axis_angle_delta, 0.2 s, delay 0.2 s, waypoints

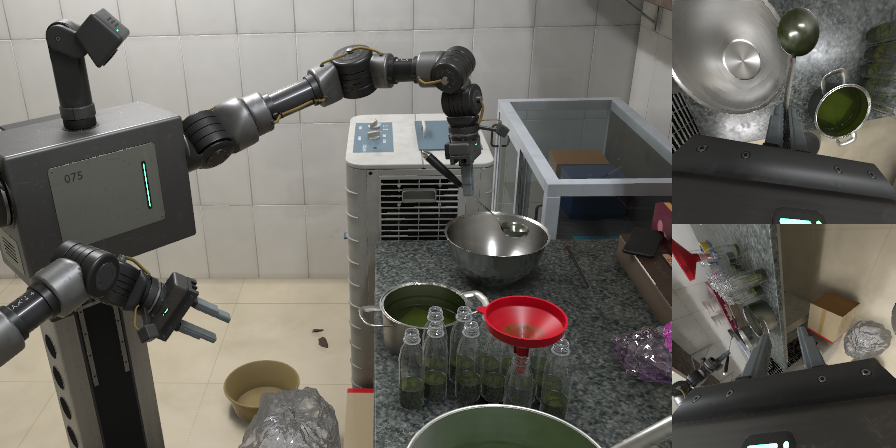R 405 43 1029, 32 72 -61, -31 -53 -79, 38. L 437 722 1104, 18 -3 -98, 42 -90 11, 5. Camera 1372 -499 1728, -69 59 -42, 67 75 -3

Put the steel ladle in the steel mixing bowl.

right position: 0.0 0.0 0.0
left position: -2.8 3.7 -3.2; rotation: -0.80 -0.55 -0.25 1.2; gripper: 0.0
